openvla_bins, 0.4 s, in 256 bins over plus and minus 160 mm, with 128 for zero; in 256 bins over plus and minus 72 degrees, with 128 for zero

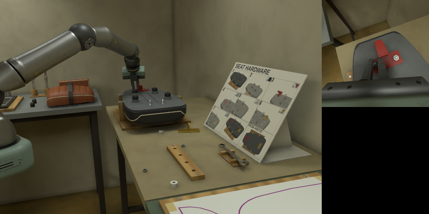R -132 -105 1635, 4 70 71, 100 -4 -2, 12. Base. Camera 418, -4 -97 -25

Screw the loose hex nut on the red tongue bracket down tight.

128 128 129 128 148 133 0 128 128 128
